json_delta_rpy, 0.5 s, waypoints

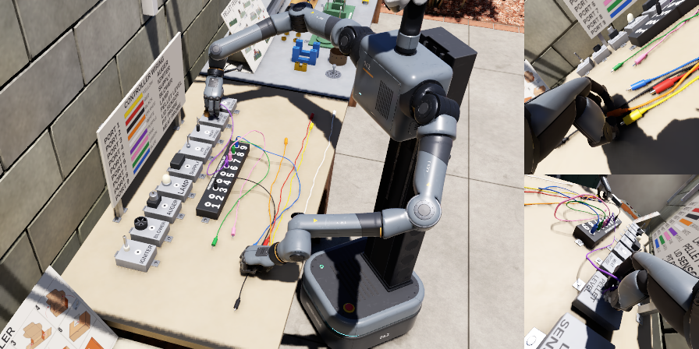R 476 -512 62, 5 6 -100, 56 82 8, 2, tips 17 36 122, 24 55 124, 6 54 124, -14 43 56. L 631 218 1, 8 -13 -99, -77 62 -14, 2, tips 17 -32 107, 25 -56 109, 6 -44 74, -13 -40 66. Base. Camera 1089 1214 1361, -32 -67 -66, -91 41 3

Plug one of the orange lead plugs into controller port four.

{"right": {"position": {"x": -2.3, "y": 0.1, "z": -12.0}, "rotation": {"roll": 0.2, "pitch": 0.8, "yaw": 0.1}, "grip": 0.00, "thumb": {"thumb_x": 2.8, "thumb_y": 23.0, "thumb_z": -9.0}, "index": {"index_x": -1.0, "index_y": -12.0, "index_z": -4.9}, "middle": {"middle_x": 0.0, "middle_y": -11.9, "middle_z": -6.0}, "ring": {"ring_x": 0.2, "ring_y": -0.4, "ring_z": 0.4}}, "left": {"position": {"x": 2.0, "y": -0.8, "z": -2.0}, "rotation": {"roll": 0.1, "pitch": 0.0, "yaw": 0.0}, "grip": 0.00, "thumb": {"thumb_x": 1.1, "thumb_y": -4.2, "thumb_z": -0.8}, "index": {"index_x": 0.0, "index_y": 4.5, "index_z": -1.2}, "middle": {"middle_x": 0.0, "middle_y": 0.0, "middle_z": -5.2}, "ring": {"ring_x": 0.0, "ring_y": 0.0, "ring_z": -5.2}}}
